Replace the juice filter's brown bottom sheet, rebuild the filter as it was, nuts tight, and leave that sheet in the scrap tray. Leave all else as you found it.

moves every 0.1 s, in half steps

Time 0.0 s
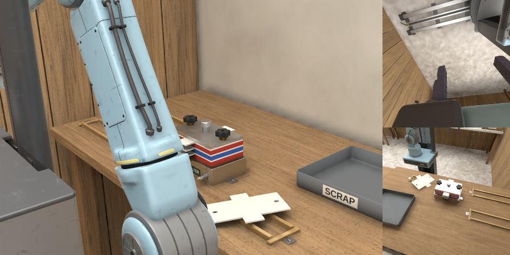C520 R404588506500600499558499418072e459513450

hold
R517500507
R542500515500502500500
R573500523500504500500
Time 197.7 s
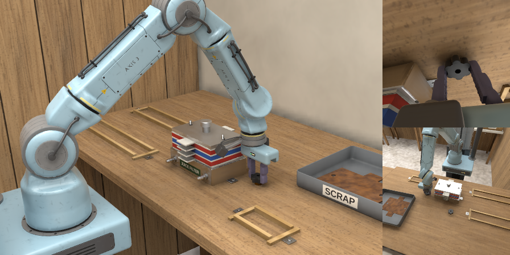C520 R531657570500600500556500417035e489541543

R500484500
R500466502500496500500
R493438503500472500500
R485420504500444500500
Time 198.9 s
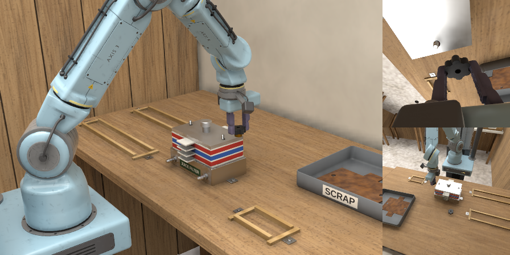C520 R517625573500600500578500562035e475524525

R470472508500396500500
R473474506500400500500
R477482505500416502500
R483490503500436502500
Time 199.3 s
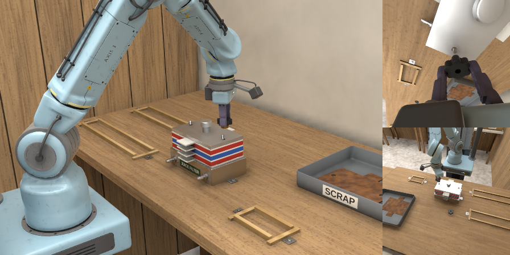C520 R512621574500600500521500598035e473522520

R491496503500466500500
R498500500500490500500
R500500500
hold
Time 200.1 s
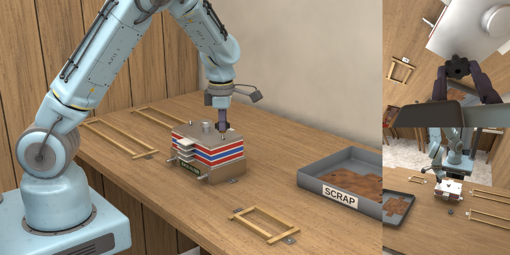C520 R511625574500600500512500599035e476524519

R500524502
R498516500
R496514499500508500500
R490508500500544500500
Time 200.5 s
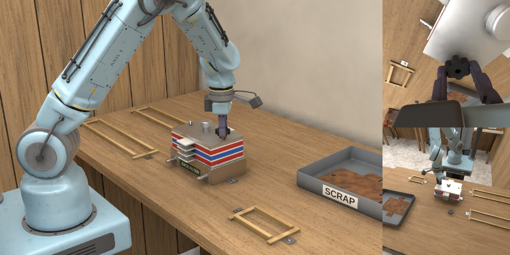C520 R511628574500600500515500599035e477526520

R483504503500582500500
R483504507500604500500
R484504512500608500500
R486504514500612500500
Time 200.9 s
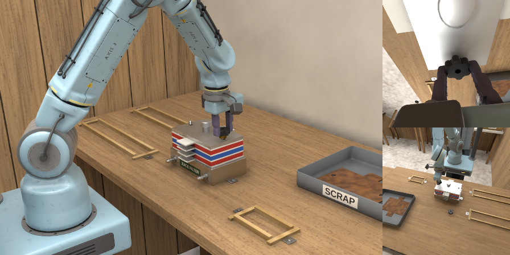C520 R508628576500600500581500558035e472523527

R489504517502610500500
R493504519502614500500
R497504520502616500500
R501504520502618500500
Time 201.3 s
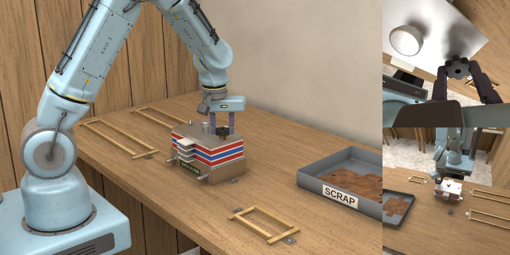C520 R507628579500600500597500477035e468521535

R505504519502616500500
R509504518502616500500
R514502514502618500500
R517502511502616498500
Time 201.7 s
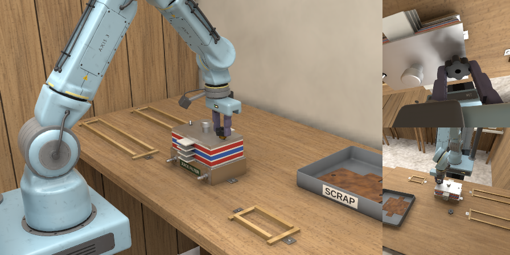C520 R509628582499600500555500417035e465521543

R519502507502618498500
R520502503502616498500
R521502497502618498500e494506523
R519502493502616498500
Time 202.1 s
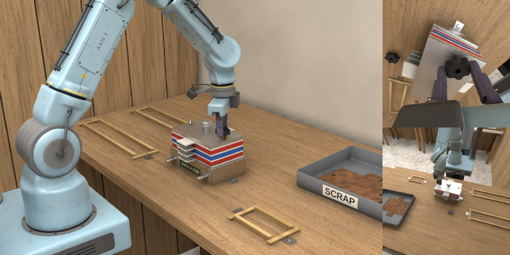C520 R513628583499600500461499408035e463523549

R518502489500618498500
R514502486500618498500
R511502481500616498500
R507502481500618498500
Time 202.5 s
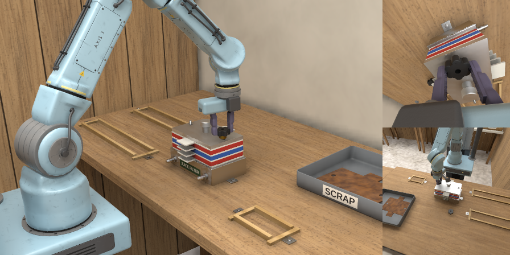C520 R516628580499600500404499471035e460524555

R503502478500616498500
R497502477500616498500
R493502479500616498500
R493500483500586498500
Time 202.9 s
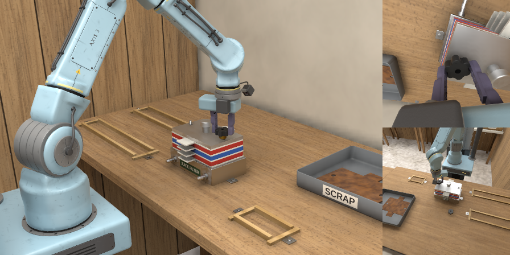C520 R516628577499600501411499545035e456525561

R495500491498540498500
hold
hold
R499500496498498500512
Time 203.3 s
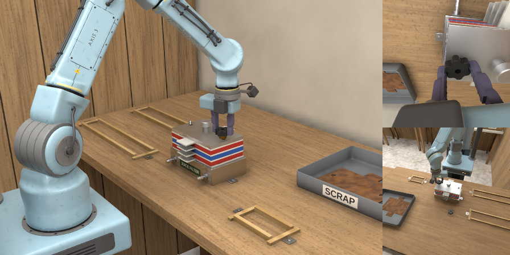C520 R515629576499600501420499560035e455525562

R501500494498496500500
R507498497498486498500
R511498506500446498500
R510500516500406500500
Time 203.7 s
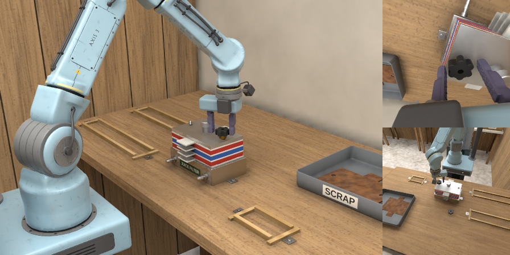C520 R517628577500600500407500536047e456525561

R507500519500388500500e525496469
R501500522498386500500e523496469
R497500522498388500500e518498474
R490500523500384500500
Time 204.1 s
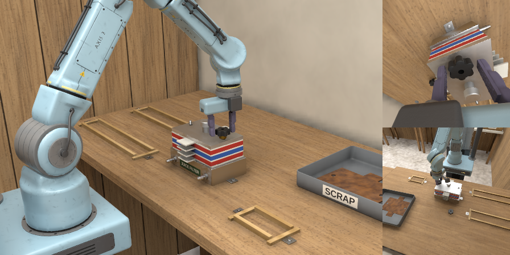C520 R517628581500600500408500461047e461524555

R487500518500386500500
R484500514500386500500
R480500511500388502500
R477500507498386500500
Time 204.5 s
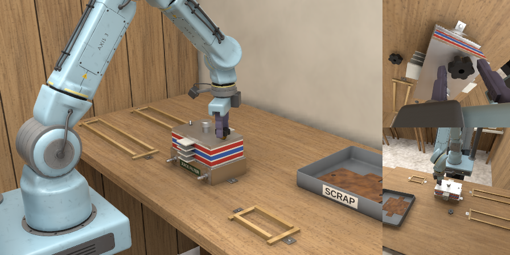C520 R513628584500600500479500402047e463523549

R475500502498384500500
R476500498500384500500
R479500491500384500500
R482500487500386500500
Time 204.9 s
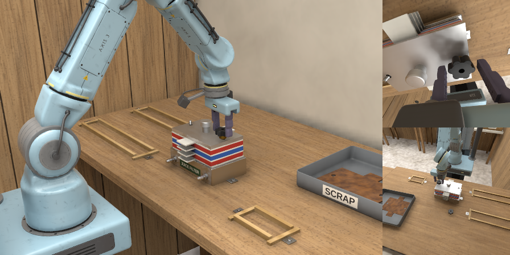C520 R508628583500600500552500415047e464521543

R484500483500384500500
R489500480500384500500
R491500478498388500500
R497500479498392500500
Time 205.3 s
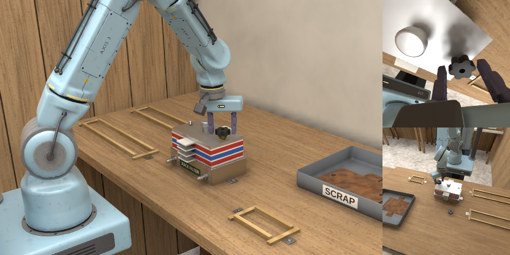C520 R506628579500600500599500485047e467521535

R501500478500392500500
R505500479500392500500
R511502481500392500500
R515502484500392500500e531514456
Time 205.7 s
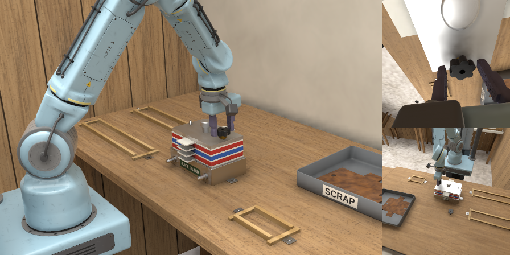C520 R507628575500600500571500570047e471522527

R518500489500390500500
R519500495500392500500
R516500500500420500500
R510500500500462500500
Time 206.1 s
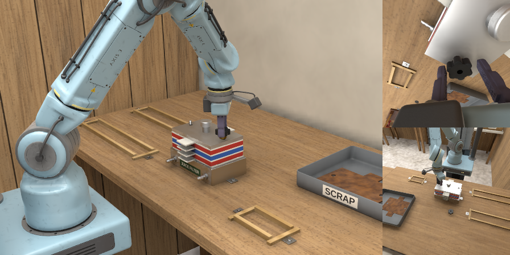C520 R511628574500600500513500599047e477525520

R502500500
hold
R500500500500502500460
R500500500500502500460
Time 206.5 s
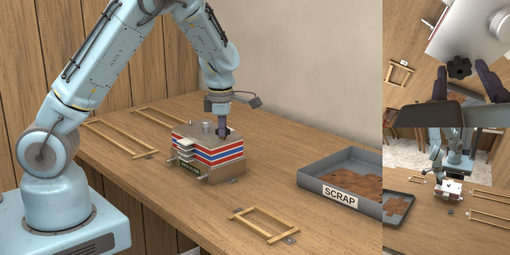C520 R511628574500600500512500599040e477526520

R500500500500500500460
R498500500500500500463
hold
R494500499500528502500
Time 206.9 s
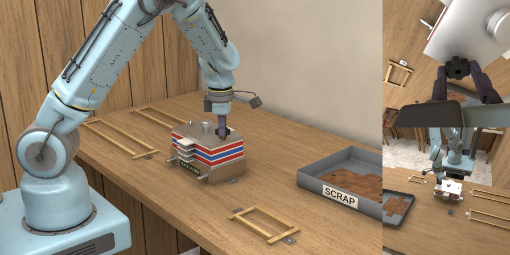C520 R511628574500600501512499599035e477526520

R488500502500570502500
R485500506500598500500
R484500510500610502500
R488500512500612502500
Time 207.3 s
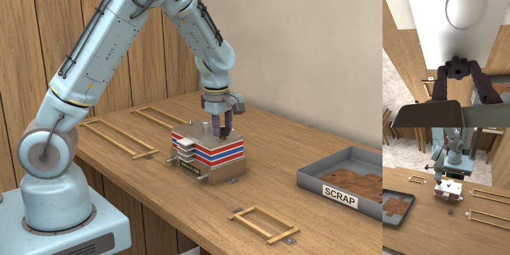C520 R508628576500600500576500565035e473523526

R490500513500610500500
R494500515502612500500
R498500516502614500500
R500500516502616500500
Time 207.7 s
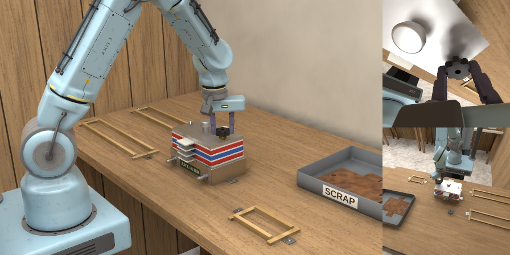C520 R507628579500600500599500485035e468521534

R503500517502616500500
R508500515502614500500
R510500512502616500500
R513500510502616500500
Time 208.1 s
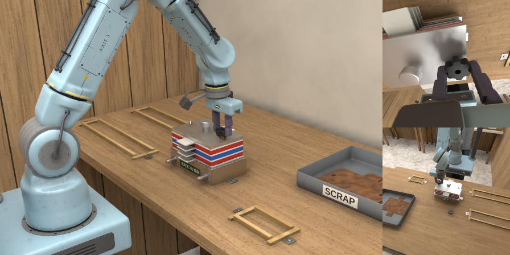C520 R509628582500600500562500422035e465521542

R515500506502618500500
R516500502502616500500
R516500498502616498500e493506521
R517500495502618498500
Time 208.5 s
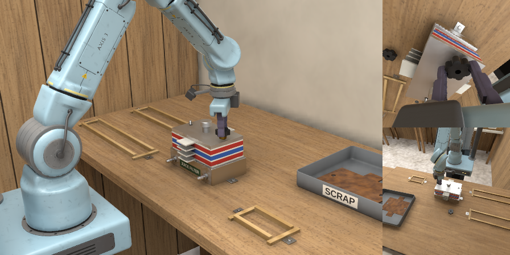C520 R512628583500600499478499402035e463523549

R514500490502614498500
R512500488502618498500
R510500485502618498500
R507500483500616498500
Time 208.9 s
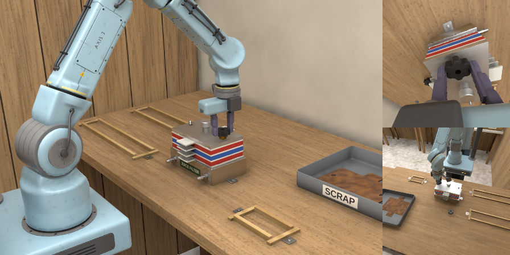C520 R516629580499600500407499463035e461524554

R503500482500616498500
R499500482500616498500
R495500481500616498500
R492500485500602498500
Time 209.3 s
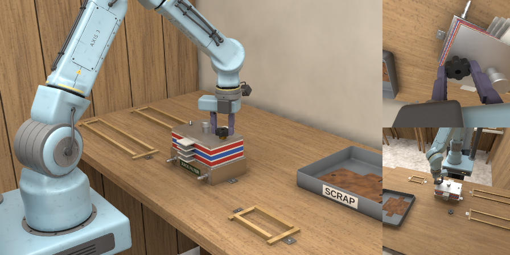C520 R515629577499600500411499546035e457525560

R495500491500560498500
hold
hold
R503500496500494498512
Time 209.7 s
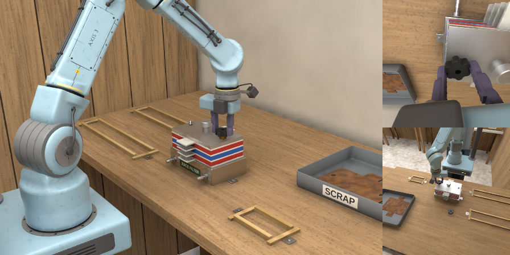C520 R515629576499600500420499560035e455525562

R507500495500484498500
R512500504500446498500
R512500516498406498500
R507500521498388500500
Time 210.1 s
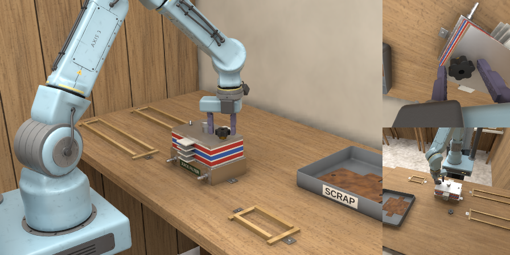C520 R517629578500600500401500515047e458525559

R500500524500384500500
R497500522500386500500e521496469
R491500521500386500500
R487500518500386500500
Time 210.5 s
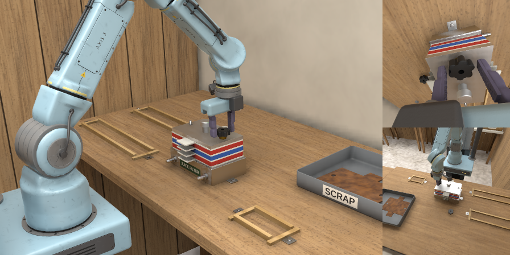C520 R516629582500600500425500434047e462524553

R481500515498386500500
R480500511498388500500
R479500507500388500500
R478500501500384500500
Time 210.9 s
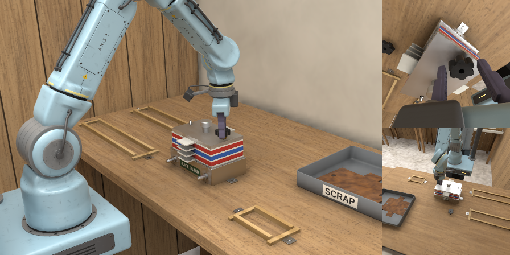C520 R511629584500600500501500400047e464523548

R476500496500384500500
R477500492498384500500
R482500487498386500500
R484500483500386500500
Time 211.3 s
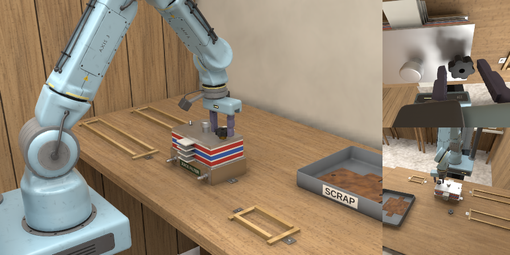C520 R507629582500600500577500436047e465521541

R487500480500384500500
R493500479500388500500
R497500479498390500500
R501502478498390500500
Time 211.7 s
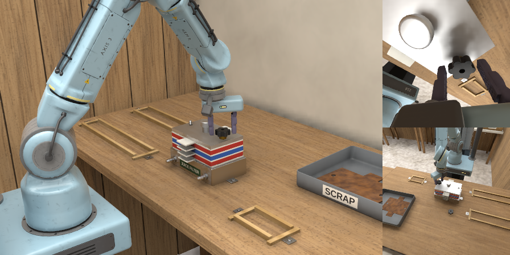C520 R506629578500600500599500515047e468521533

R505500479500390500500e525508455
R511500479500390502500
R515500482500392500500
R518500491500390500500
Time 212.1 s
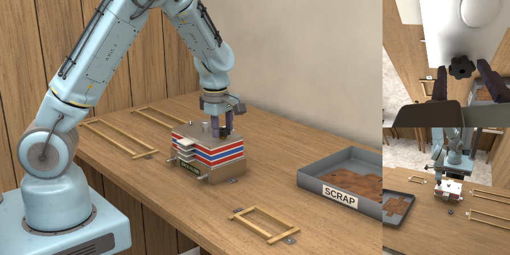C520 R508629574500600500556500583047e473523524

R519500497500390500500
R516502500500420500500
R508500499500464500500
R502500500
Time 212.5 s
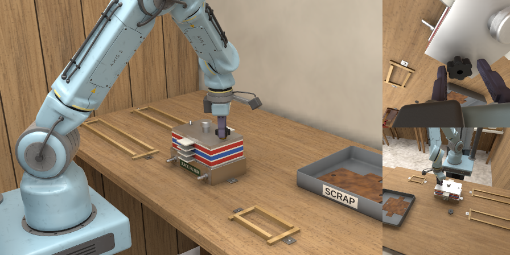C520 R511628574500600500512500599047e477526520

hold
R500500500500500500460
R500500500500500500460
R500500500500500500460
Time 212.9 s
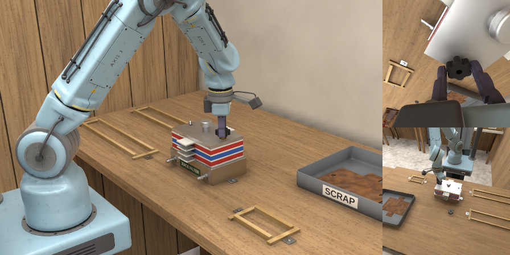C520 R511629574500600500512500599036e478526520

R500500498500500500463
R499500496
R494500499500528500500
R490500502500572500500
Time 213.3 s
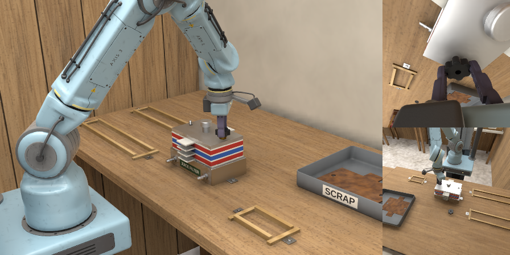C520 R510629574500600500527500596035e477526521

R485500506500600500500
R487500508500608500500
R488500510500608500500
R490500513500610500500
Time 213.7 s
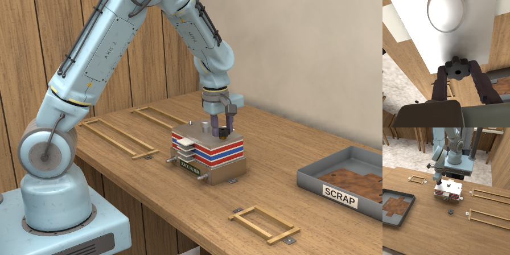C520 R508629577500600500588500548035e472522528

R494500515502612500500
R498500516502614500500
R500500516502616500500
R504500515502616500500
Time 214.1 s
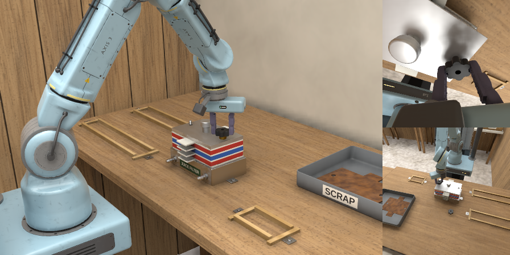C520 R507629580500600500593500464035e467521536

R508500513502618500500
R510500512500616500500
R513500508500618500500
R515500506502618500500e492504525
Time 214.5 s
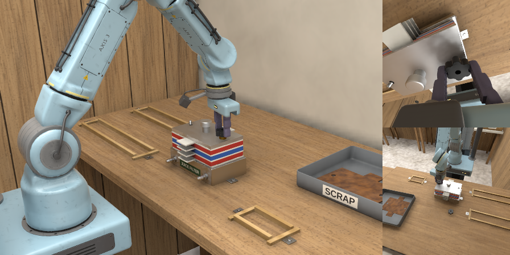C520 R510629583500600500543500410035e465522544

R516500502502616500500e494504523
R516500498502616500500e490504527
R515500494502618498500e488504526
R514500490502618498500
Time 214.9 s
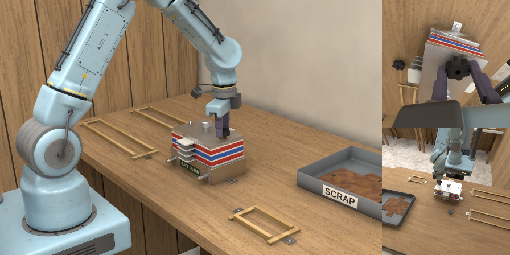C520 R514629582500600500448499415035e463523550

R512500488502616498500
R508500485502614498500
R507500483500616498500
R503500482500618498500
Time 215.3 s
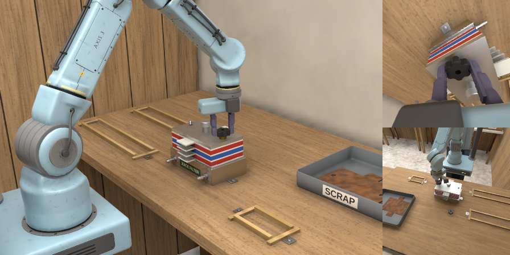C520 R516629579499600500401499484035e460524556

R499500482500616498500
R495500481500618498500
R492500485500602498500
R495500491500556498500
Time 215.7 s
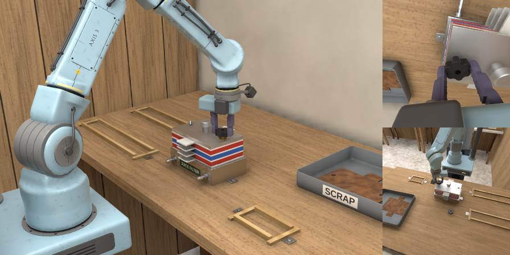C520 R515629576499600500418499558035e456525562

hold
hold
R505500497500496498512
R509500497500484498500
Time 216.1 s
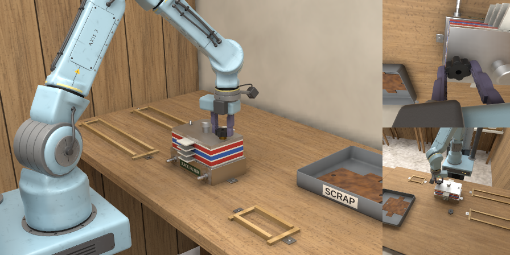C520 R515629576499600500420499560036e455525562

R512500504500444498500
R510500516500404500500
R505500521498386500500
R501500522498384500500e523496471
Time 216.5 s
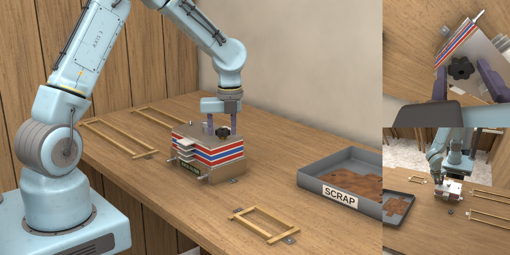C520 R517629579500600500400500493047e459525558

R496500524500384500500
R493500521500388500500
R487500520500384500500
R481500515500384500500
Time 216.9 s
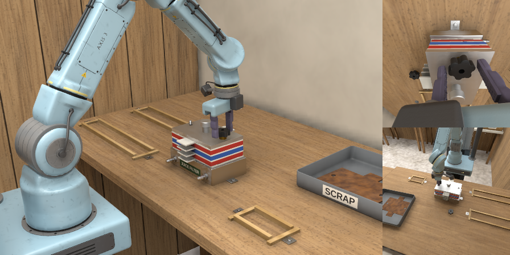C520 R515629583500600500432500427047e463524552

R480500509500386500500
R477500507500386500500
R477500503498386500500
R478500497498386500500
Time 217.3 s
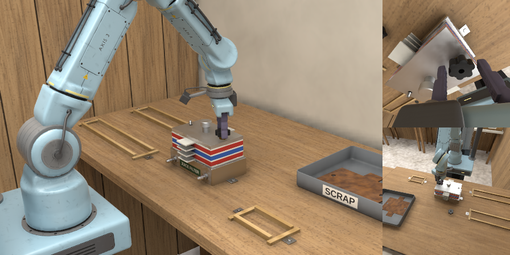C520 R510629584500600500522500402047e464522546

R479500493500386500500
R480500487500384500500
R484500483500386500500
R489500480498386500500
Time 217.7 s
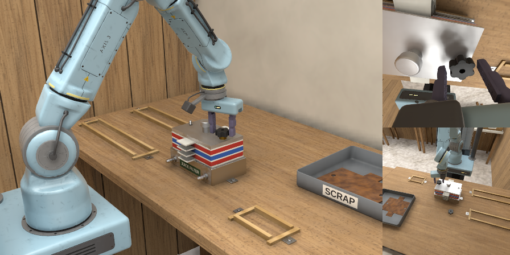C520 R506629581500600500589500454047e466521539

R493500479498386500500
R495500477500386500500
R502502476500390500500
R507500479500390500500e525510455
